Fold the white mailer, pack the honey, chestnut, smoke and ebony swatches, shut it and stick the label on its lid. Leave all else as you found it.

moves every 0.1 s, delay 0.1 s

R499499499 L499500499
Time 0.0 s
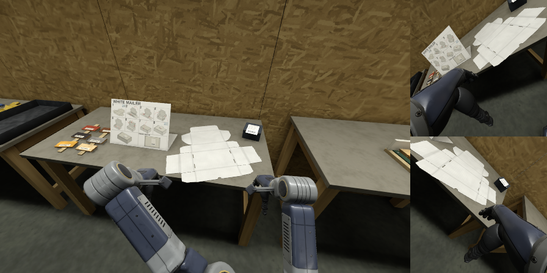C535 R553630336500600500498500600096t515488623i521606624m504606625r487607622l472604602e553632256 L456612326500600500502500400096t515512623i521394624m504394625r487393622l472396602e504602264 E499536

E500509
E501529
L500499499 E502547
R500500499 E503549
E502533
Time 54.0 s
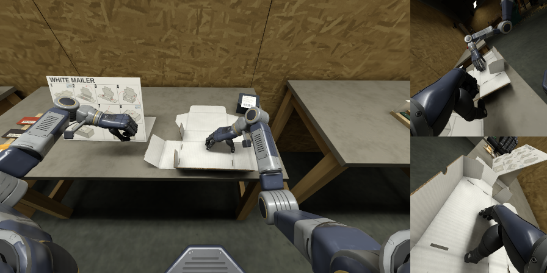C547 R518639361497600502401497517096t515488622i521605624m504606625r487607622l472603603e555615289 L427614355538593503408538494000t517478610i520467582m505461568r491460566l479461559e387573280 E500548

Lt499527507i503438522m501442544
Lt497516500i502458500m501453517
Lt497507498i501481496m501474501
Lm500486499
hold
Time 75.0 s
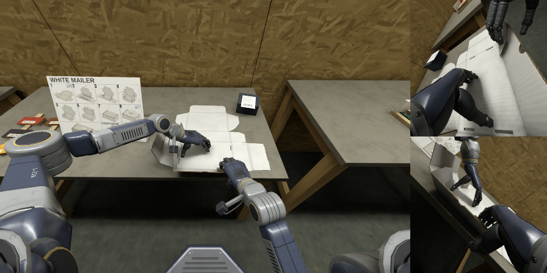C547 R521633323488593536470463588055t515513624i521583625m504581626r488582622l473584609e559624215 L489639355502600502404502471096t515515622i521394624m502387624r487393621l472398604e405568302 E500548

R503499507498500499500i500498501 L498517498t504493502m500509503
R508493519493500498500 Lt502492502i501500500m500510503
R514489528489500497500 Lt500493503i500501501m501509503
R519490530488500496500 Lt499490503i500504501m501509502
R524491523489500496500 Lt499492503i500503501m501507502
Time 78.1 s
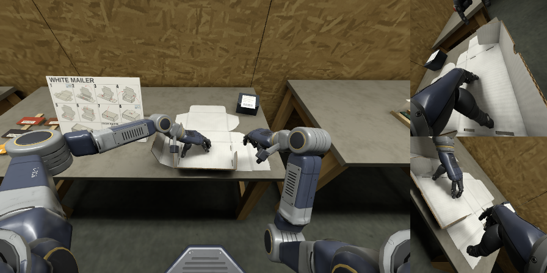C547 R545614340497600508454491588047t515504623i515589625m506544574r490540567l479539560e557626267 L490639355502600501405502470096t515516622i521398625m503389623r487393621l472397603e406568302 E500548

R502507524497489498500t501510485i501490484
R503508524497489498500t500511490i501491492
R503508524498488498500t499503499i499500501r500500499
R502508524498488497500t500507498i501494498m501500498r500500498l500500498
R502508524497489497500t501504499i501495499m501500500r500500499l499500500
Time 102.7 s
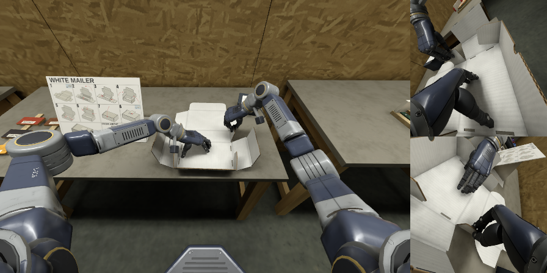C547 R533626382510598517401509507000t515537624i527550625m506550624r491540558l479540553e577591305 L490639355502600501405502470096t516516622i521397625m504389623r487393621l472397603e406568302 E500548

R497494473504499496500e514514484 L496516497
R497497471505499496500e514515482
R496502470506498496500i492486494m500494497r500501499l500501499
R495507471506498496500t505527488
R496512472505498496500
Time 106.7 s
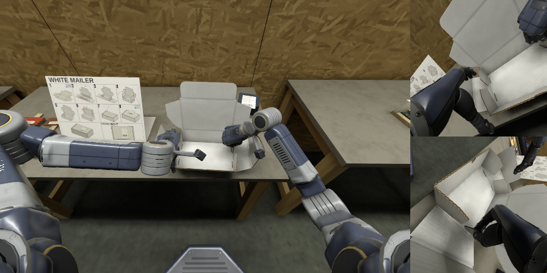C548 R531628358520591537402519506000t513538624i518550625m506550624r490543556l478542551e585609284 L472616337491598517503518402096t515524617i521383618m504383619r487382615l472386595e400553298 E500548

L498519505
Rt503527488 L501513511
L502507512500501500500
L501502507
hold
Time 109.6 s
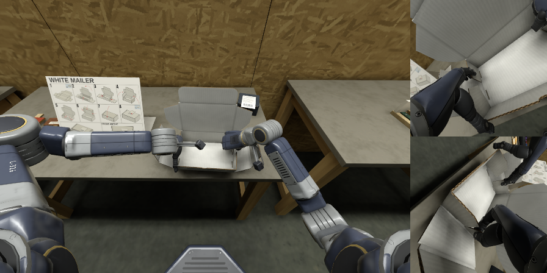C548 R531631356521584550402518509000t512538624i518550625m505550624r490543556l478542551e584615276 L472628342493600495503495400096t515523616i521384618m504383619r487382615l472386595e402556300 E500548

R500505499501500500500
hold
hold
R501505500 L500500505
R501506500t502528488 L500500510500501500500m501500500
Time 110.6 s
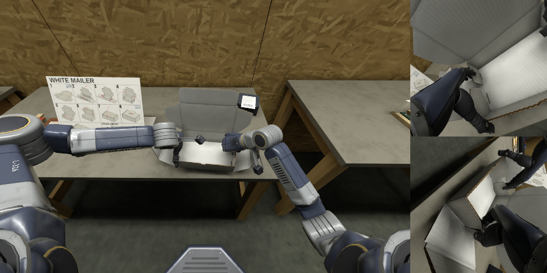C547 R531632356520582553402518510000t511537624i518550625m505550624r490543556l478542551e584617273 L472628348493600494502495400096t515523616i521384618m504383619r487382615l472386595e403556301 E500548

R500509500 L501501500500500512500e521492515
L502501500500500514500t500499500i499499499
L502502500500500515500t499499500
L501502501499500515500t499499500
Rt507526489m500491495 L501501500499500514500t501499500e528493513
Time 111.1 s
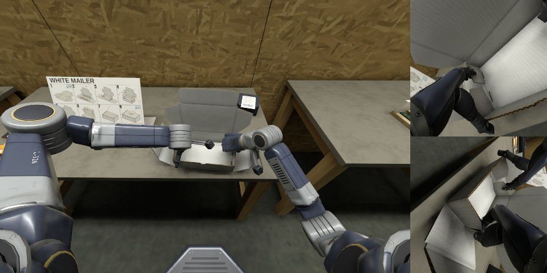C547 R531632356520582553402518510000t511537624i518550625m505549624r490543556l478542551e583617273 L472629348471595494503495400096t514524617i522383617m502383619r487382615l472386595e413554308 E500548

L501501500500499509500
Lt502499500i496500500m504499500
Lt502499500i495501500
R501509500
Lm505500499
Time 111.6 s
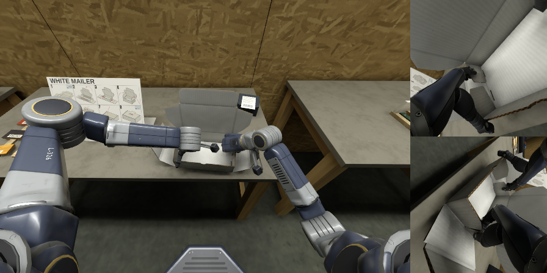C547 R531633356520582553402518510000t512536624i518549625m505548624r490543556l478542551e583617272 L472629348461592494504495400096t515523617i524382617m502382619r487382615l472386595e420552311 E500548

L499502500t501500500i494502501
L500503500i493502501m506500499
L500504500t501501500m506500500
R501510500 Li492503501m507500500
L499504500
Li491504501
Lm508501501
Li491504502
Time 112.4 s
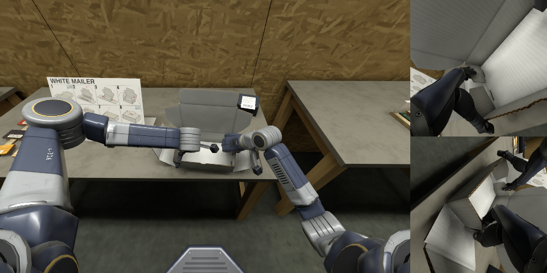C547 R531633357520582553402518510000t512536624i518549625m505548623r490543556l478542551e583617273 L472630349462592495504496400096t515524617i523382617m502382619r487382615l472386595e420553311 E500548

Li490505502m509501501
Lt502500501m509502501
L499505500t496501501
L499505500498500501500t496493504
Lt494484506
Lt493478506
Lt496478506
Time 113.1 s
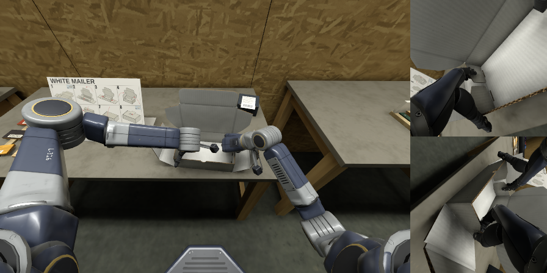C547 R531633357520582553402518510000t512536624i518549625m505548623r490543556l478542551e583617273 L472630349462592495504496400096t508516621i523382618m502382619r487382615l472386595e420553311 E500548

hold
Lt501493502i490504501m510501500
Lt503494502
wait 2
Lt498511496i499500500m500500501
Lt497519492i499500500m500500501
Lt498518492i500499500m501500500
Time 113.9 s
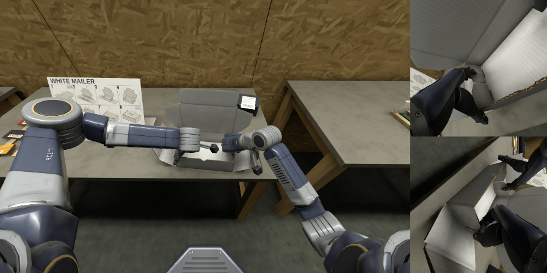C547 R531633357520582553402518510000t512536624i518549625m505548623r490543556l478542551e583617273 L472630349462592495504496400096t505508623i523382617m502381618r487382615l472386595e420553311 E500548

Li499500500
Lt500502499i499501500m502501500
Lt500498501
Lt500492503
hold
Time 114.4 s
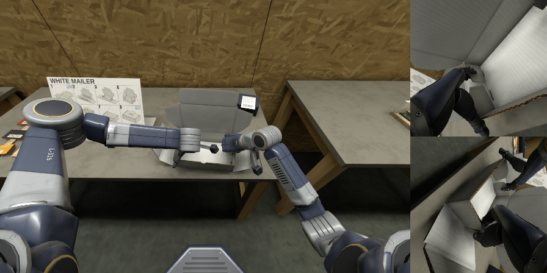C547 R531633357520582553402518510000t512536624i518549625m505548623r490543556l478542551e583617272 L472630348461592494504495400096t503525615i525381617m500381618r487382615l472386595e420553311 E500548

hold
hold
hold
R501511500
R501513500
R501514500
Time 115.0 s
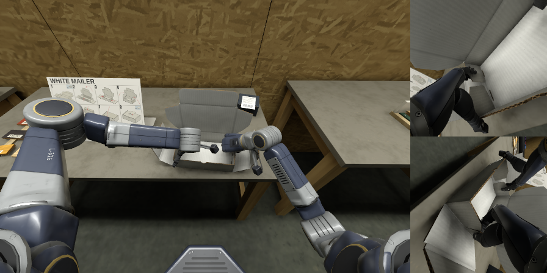C547 R531633357520582554402518510000t512536624i518548625m505548623r490543556l478542551e583617272 L472630348461592494504495400096t503519618i525381617m500381618r487382615l472386595e420553311 E500548

R501514499
hold
R502513499
hold
hold
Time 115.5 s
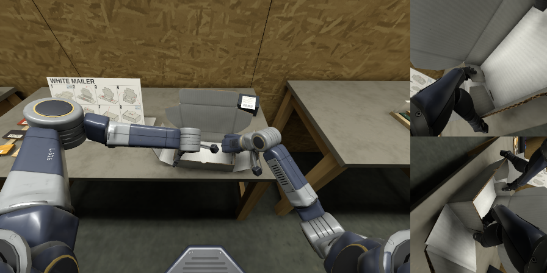C547 R531634357520582554402518510000t512536624i518548625m505547623r490543556l478542551e583618272 L472630348461592494504495400096t503519618i525381617m500381618r487382615l472386595e420553311 E500548

R501513500 L500501500499500498500
L500501500499500496500
R502513499 L500502501500500497500
R502514499 L501503502502500498500
L501502502
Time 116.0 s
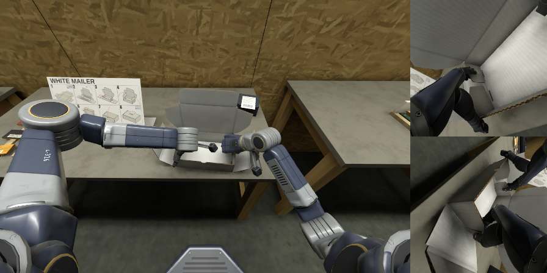C547 R531635357520582554402518510000t512535624i518548625m505547622r490543556l478542551e583618272 L472631349465594495504496400096t503520617i524382617m501381618r487382615l472386595e418554311 E500548

R502514499 L501502502500500501500i499499500
R502514499 L501503501500500507500
L501504501501500512500t502498501i499499499
R502514500 L501504501502500515500
R501514500 L501504501501500515500
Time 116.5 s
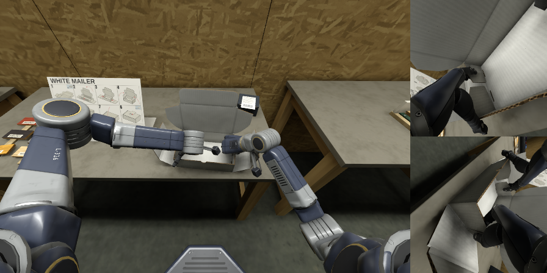C547 R531636357520582554402518510000t511535624i518548625m505547622r490543556l478542551e583619271 L472631349455589497504499400096t501520617i526381617m500382619r487382615l472386595e423554313 E500548

R501514499 L501503501501500510500
R502514499
hold
R501514499
hold
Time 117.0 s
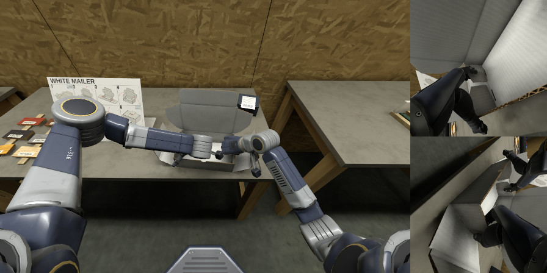C547 R531637357520582554402518510000t511535624i518548625m505547622r490543556l478542551e582619270 L471631349445584498504500400096t501520616i527381617m499382619r487382615l472386595e430555315 E500548

R502514500
Lm503499500
R502514499
L500504500
L500505500
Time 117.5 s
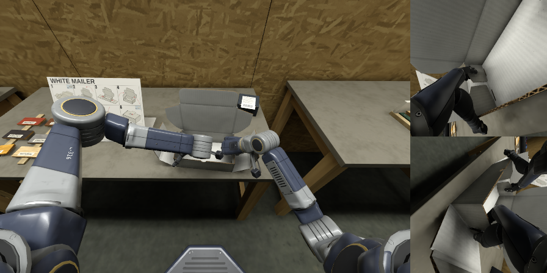C547 R531638357520582554402518510000t511535624i518548625m505547622r490543556l478542551e582619270 L471631349445584498504500400096t500520616i527381616m499381619r487382615l472386595e430555315 E500548

hold
L500505501
L500505501499500501500
hold
hold
L500505500499500502500
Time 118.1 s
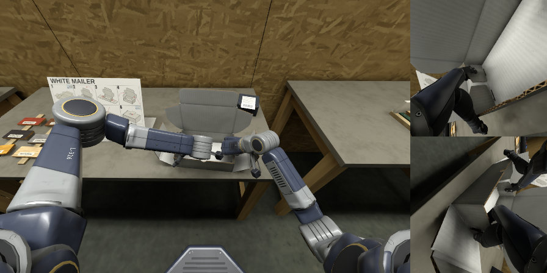C547 R531638357520582554402518510000t511535624i518548625m505547622r490543556l478542551e582619270 L471631349445584498504501400096t501520616i527381616m498381619r486382615l472386595e430555315 E500548

L500505500499500504500
L500506501500500506500
L500506501500500507500
L500504501499500506500
L500504501
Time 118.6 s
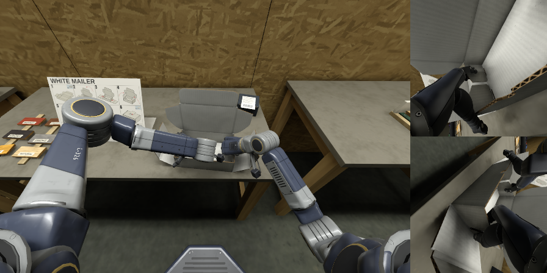C547 R531638357520582554402518510000t511535624i518548625m505547622r490543556l478542551e582619270 L471632350439579500504502400096t501520617i528380616m497381619r486382615l472386595e433556316 E500548

hold
Lt502499501
Lm505499500
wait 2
R501505500499500500500t503515496i501492497m500497499
R501509500498500499500t501500500i500501500m500499500
Rt500499500m500501500
R502505499498500500500t500498500i499503501m500503500 L500504500
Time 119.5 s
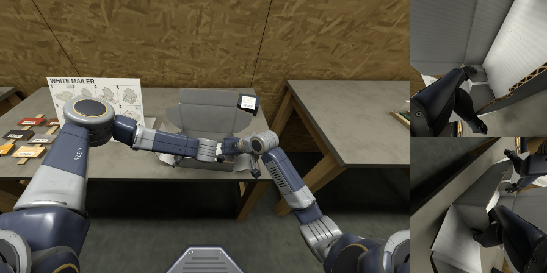C547 R530639357521582554402518509000t511533625i519547624m505547623r490543556l478542551e582619270 L471631349438579500503502400096t500520616i528380616m497381619r486382615l472386595e434556316 E500548

R502503499t500498499i498507501m500505500
R502501500t502494499i498515500m500510501r500499502l500499501
R501495500t504485499i500523500m500517502r500496504l501497503
R500486500t504480500i504533497m500519502r500499505l501498505
R499469501t503486500i504517499m501513501r500499503
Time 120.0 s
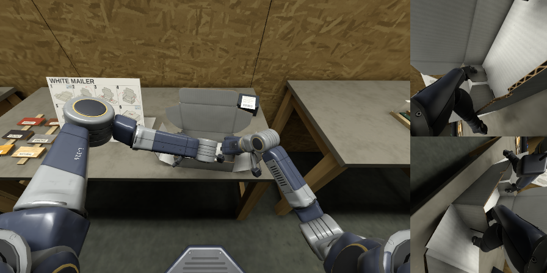C547 R531637356521583552402518509026t513523624i517564625m505563624r490541559l479540553e582619270 L471631349438579500503502400096t500520616i528380616m497380619r486382615l472386595e434556315 E500548

R499455501t501497500i503508500m501510500r500501504l500500502
R499449501i503499502r500501503l500500502
R501451500499500501500t500503500r500501503
R509460498494501504500m500502501r500500502l500500502
R518470495489501508500i501500500l500500502
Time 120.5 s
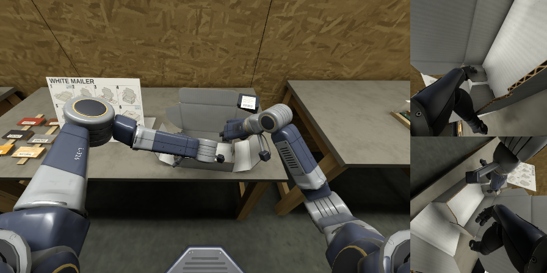C547 R531612356519584551402517509045t515516624i523577625m506576625r490542564l478539557e586609283 L471631349438579500503502400096t501521616i528380616m497380618r486382615l472386595e434556315 E500548

R524481494487501510500r500499501
R526490493486502510500l501500501
R526495493486502511500r500499501
R525496493486501511500e510494497
R525496493485501511500
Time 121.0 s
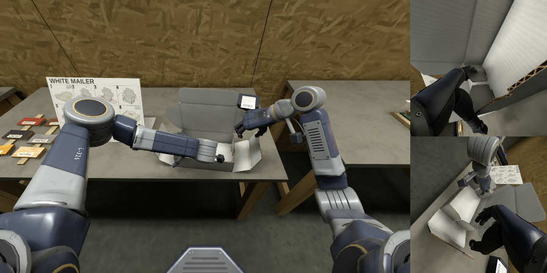C548 R544605352503596527400500509046t515516624i524577625m506577626r490540566l479539559e591604286 L471631349438579500503502400096t501521616i528380616m497380618r486382615l472386595e434556315 E500548

R526496493485501511500
R528499493487501512500e515493494
R530503493489501513500e521491488
R533509493494501515500e518497483
R533516494498500516500e508507481
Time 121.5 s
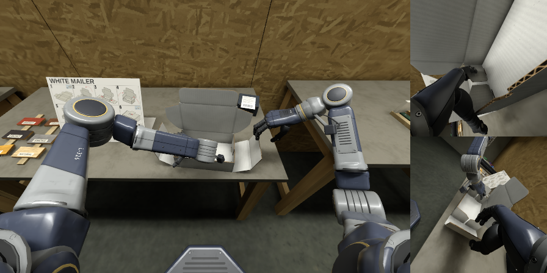C548 R560605347479598503403479513046t515516624i524577625m506577626r490540566l479539559e599600283 L471632349438579500503502400096t501520616i528380616m497380618r486382615l472386595e434556315 E500548

R524525496501500517500e498514484
R513532498502500516500
R500534499502501513500
R491532500501501510500
R492519500501500505500
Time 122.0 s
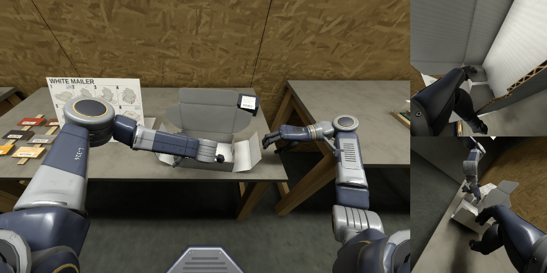C547 R567620346451587505414451513046t515516624i524577625m506577626r490540566l479539559e598607274 L471632349438579500503502400096t501520616i528379616m497380618r486382615l472386595e433556315 E500548

R496506500 L499505499
R499500500500500500500
L499504499
hold
hold
hold
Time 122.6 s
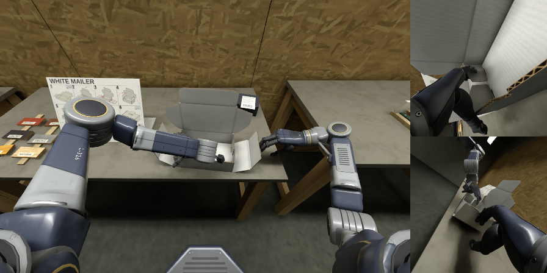C547 R565623346449586505415448513046t515516624i524577625m506577626r490540566l479539559e595610273 L471632349438579500503503400096t501520616i528379615m497380618r486382615l472386595e434556315 E500548

hold
R499499499
hold
R499499500
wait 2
R487505502502500506500
R475509505504500511500
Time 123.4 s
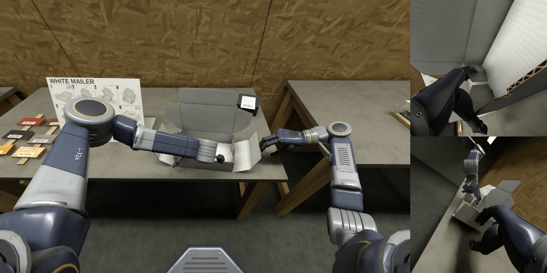C547 R565623346448585506416447513046t515516624i524577625m506577626r490540566l479539559e595609273 L471632349438579500503503400096t501520616i528379615m497380618r486382615l472386595e434556315 E500548

R470506505503500511500
R471501503502500510500
R473495502502500508500
R474491502501500506500m501500499
R473490503501500504500e494504501
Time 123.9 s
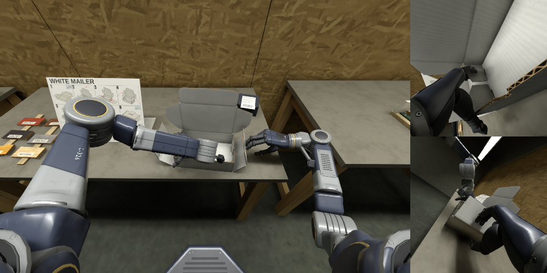C547 R549623349432573509427432510045t515516624i524576625m506577626r490540566l479539559e587615272 L471632349438579500503503400096t501520616i528379615m497380618r486382615l472386595e434556315 E500548

R472491503501500502500e495503501
R472495502500500501500
R473499502
R475505502
R479510503
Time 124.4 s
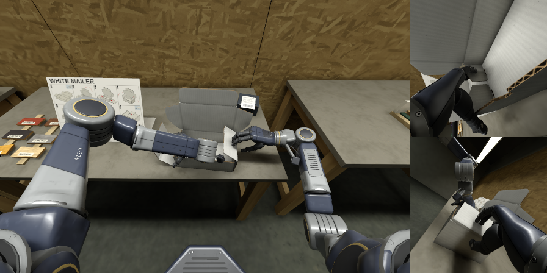C547 R534620350430571509430430509045t515516624i524576625m507577625r490540566l479539559e583617272 L471631349438579500503503400096t501520616i528379615m497380618r486382615l472386595e434556315 E500548

R487515502
R494518501m499501501
R498512501
hold
R499501500i500499500
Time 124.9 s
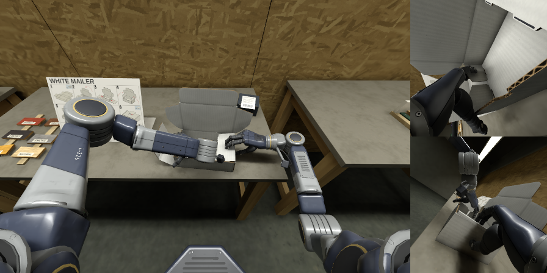C547 R530627351430571510430429509047t515516624i524578625m506578625r490540566l479539559e580618272 L471631349438579500503503400096t501520616i528379615m497380618r486382615l472386595e434556315 E500548

Rm500498500
R499501500 L499504500498499501500
R499504500i500498500 L499502500496499501500
R499507500m500498500 L500500501495500501500
R499509499 L500498502494500501500
R499509499500500499500t500501501m500498500 L500498501494499502500
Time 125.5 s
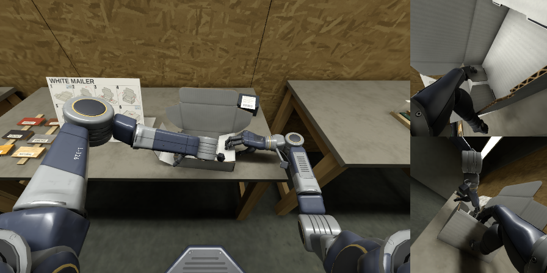C547 R529628351430571510430429509046t515516624i524577625m506578625r490540566l479539559e580619272 L471631349438578497503499400096t502520617i528379615m497380618r486382615l472386595e434555315 E500548

R498509499499500496500 L499499500t499498501
R497510500498500492500 L499501499497500501500t500495501
R496513500498500489500i499498500 Lt500496501
R495515500497500488500m500497500
Rt500500499r500499501 Li495503502
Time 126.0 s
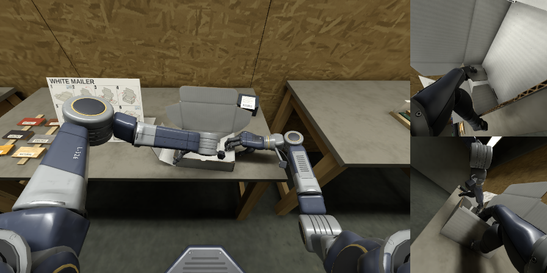C547 R530630352438578511423437509045t515517625i524577625m506577626r490541565l479539559e580619273 L471630350437578494504495400096t503515618i529378615m498380618r486382615l472386595e434555316 E500548

R499500501500500503500i500498500 L499501501500500500500
Rr500498501
Rt500499500 Lm505500500
Lt501498501
R500502499m500499499 Li494502501
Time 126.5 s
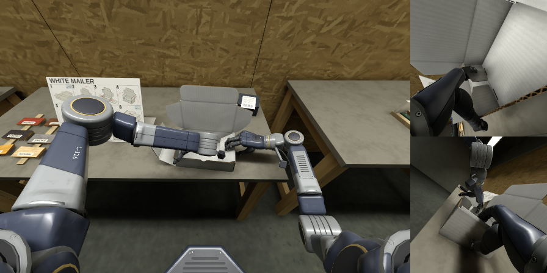C548 R530630351437577512423436509044t515517624i524576625m506576626r490540566l479539559e580619272 L471629350438578495504496400096t502516618i529379616m498380618r486382615l472386595e434555315 E500548

R500504499498500498500 Lt500495502
R498511498496499495500 L499502498
R497517497495499493500 L499502497498501501500t500497501
R496519498494499491500 Li494504502m504501501
R496519498494499491500 L499503499499500500500m504502501
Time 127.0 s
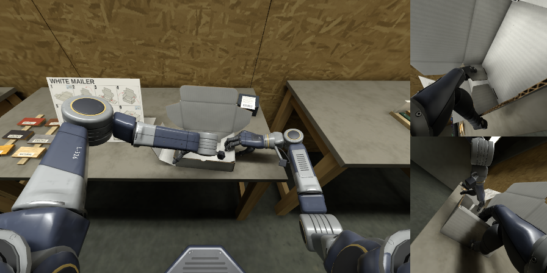C547 R530630352442581511420441510045t515517624i524577626m506577625r490541566l479539559e581618273 L471630350437578494503495400096t502513619i529377615m498378618r486382615l472386595e433555316 E500548

Lt500496501
R496519498495499497500r500497500
Ri501500500
Rm500501500
Rt500505500i500494500m500496500r500498500
